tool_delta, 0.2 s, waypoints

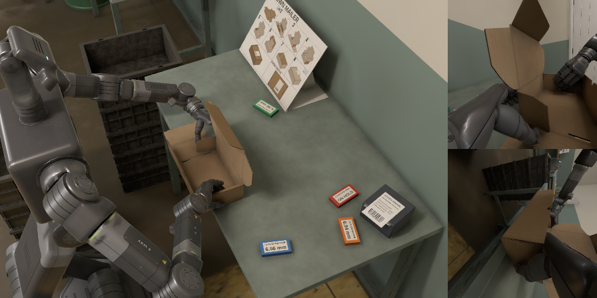R -50 1386 970, 69 69 21, -37 8 93, 23, tips 16 40 123, 21 80 125, 4 76 124, -13 78 121, -28 88 110. L -83 1386 1217, 12 69 -72, -83 47 31, 70, tips 24 -6 122, 21 -91 125, 4 -90 125, -12 -91 122, -27 -91 108. Base. Camera 1415, -2 76 65, 100 3 0

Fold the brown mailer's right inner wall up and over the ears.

R497502498498497499485t501525488i500494499m500498500r500498500l500501500 L497507510501499502512t487513498i501503500m500500500r500500500l499499499 B500500500
